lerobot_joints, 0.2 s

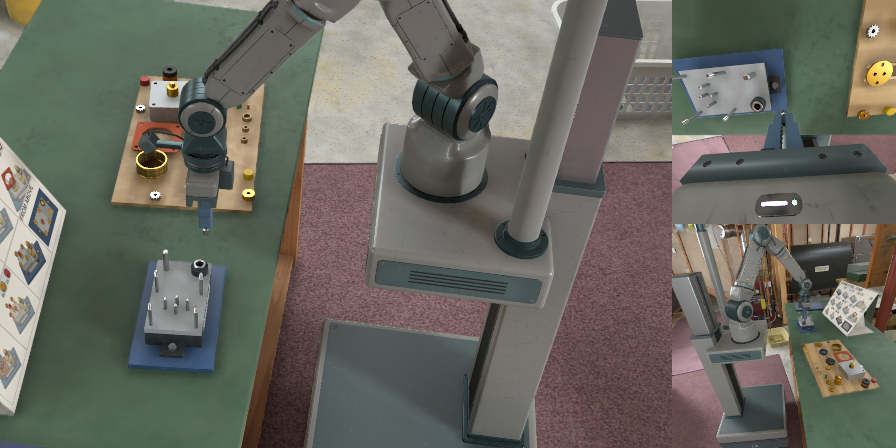R joints -51 28 -29 120 22 38 2, 439 194 126, -1 0 -100, 9 -100 0, 4. Torso joints 511. Base. Camera 194 1416 1286, 2 -73 -68, -99 -10 8
{"j1.pos": -50.7, "j2.pos": 27.8, "j3.pos": -28.6, "j4.pos": 119.8, "j5.pos": 21.8, "j6.pos": 37.8, "j7.pos": 2.4, "grip.pos": 4, "t1.pos": 511.3, "forward.pos": 0.0, "left.pos": 0.0, "turn_left.pos": 0.0}

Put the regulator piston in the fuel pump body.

{"j1.pos": -53.3, "j2.pos": 29.7, "j3.pos": -27.5, "j4.pos": 116.5, "j5.pos": 22.2, "j6.pos": 39.1, "j7.pos": 6.4, "grip.pos": 5, "t1.pos": 511.3, "forward.pos": 0.0, "left.pos": 0.0, "turn_left.pos": 0.0}
